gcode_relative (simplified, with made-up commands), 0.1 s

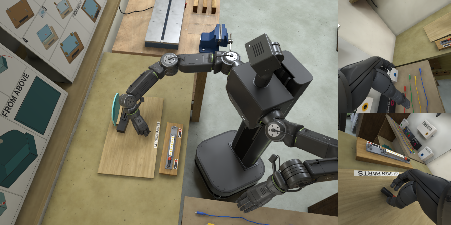R 586 -135 37, 0 0 -100, -25 97 0, 24, tips 12 21 104, 20 58 105, 5 57 106, -8 34 55, -18 33 50. L 363 411 314, 0 0 -100, -100 0 0, 81, tips 13 10 103, 18 -89 104, 3 -90 105, -11 -90 102, -24 -88 86. Camera 714 518 1267, -20 -49 -85, -92 39 -1

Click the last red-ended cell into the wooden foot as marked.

T1 G91 G1 X0.0 Y0.1 Z-1.4 A0.0 B0.0 C0.0 S14.5
